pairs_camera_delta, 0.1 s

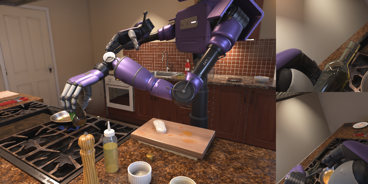R -104 -290 1269, -8 77 -64, -99 3 16, 168, tips 26 -19 216, 37 182 218, 7 183 219, -22 184 213, -49 181 180. L -353 88 1067, -21 97 8, 71 10 69, 55, tips 27 -41 217, 37 -123 219, 7 -123 219, -22 -119 213, -48 -122 191. Camera 504, -3 -97 -25

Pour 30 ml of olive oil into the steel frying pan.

R: position x=+1 y=+0 z=-1 rotation rx=+0.0 ry=-0.2 rz=+0.0 thumb thumb_x=+0 thumb_y=+0 thumb_z=+0 middle middle_x=+0 middle_y=+0 middle_z=+0 | L: position x=-1 y=+14 z=+4 rotation rx=-7.0 ry=+2.1 rz=-3.4 grip=-15 thumb thumb_x=+0 thumb_y=-33 thumb_z=-9 index index_x=-1 index_y=+18 index_z=-4 middle middle_x=+0 middle_y=+9 middle_z=-2 ring ring_x=+0 ring_y=+5 ring_z=-1 little little_x=+0 little_y=+0 little_z=+0
